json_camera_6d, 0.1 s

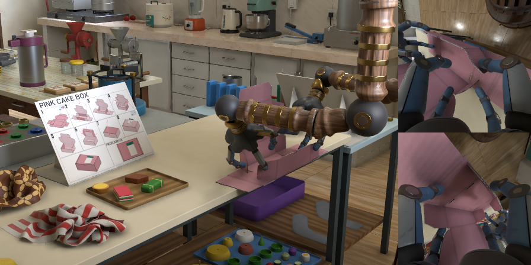R 361 28 2192, -46 86 -22, -44 -43 -79, 143, tips 0 -76 179, 89 0 179, 0 87 179, -89 0 179. L 195 77 1982, 38 54 75, 39 65 -66, 93, tips 0 57 179, 55 0 179, 0 -56 179, -55 -1 178. Base. Camera 734, 0 -96 -29
{"right": {"position": [0.361, 0.028, 2.192], "rotation": [0.776, 0.263, -0.573, -0.436, -0.432, -0.789], "gripper": 0.143, "thumb": [0.000, -0.076, 0.179], "index": [0.089, 0.000, 0.179], "middle": [0.000, 0.087, 0.179], "ring": [-0.089, 0.000, 0.179]}, "left": {"position": [0.195, 0.077, 1.982], "rotation": [0.840, -0.542, -0.037, 0.387, 0.646, -0.657], "gripper": 0.093, "thumb": [0.000, 0.057, 0.179], "index": [0.055, 0.000, 0.179], "middle": [0.000, -0.056, 0.179], "ring": [-0.055, -0.001, 0.178]}, "base": [0.000, 0.000, 0.000]}

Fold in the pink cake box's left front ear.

{"right": {"position": [0.359, 0.037, 2.189], "rotation": [0.777, 0.262, -0.573, -0.415, -0.471, -0.778], "gripper": 0.155, "thumb": [0.000, -0.089, 0.179], "index": [0.087, 0.000, 0.179], "middle": [0.000, 0.086, 0.179], "ring": [-0.087, 0.000, 0.179]}, "left": {"position": [0.204, 0.070, 2.007], "rotation": [0.859, -0.496, -0.124, 0.305, 0.692, -0.654], "gripper": 0.092, "thumb": [0.000, 0.055, 0.179], "index": [0.055, 0.000, 0.179], "middle": [0.000, -0.056, 0.179], "ring": [-0.056, -0.001, 0.178]}, "base": [0.000, 0.000, 0.000]}
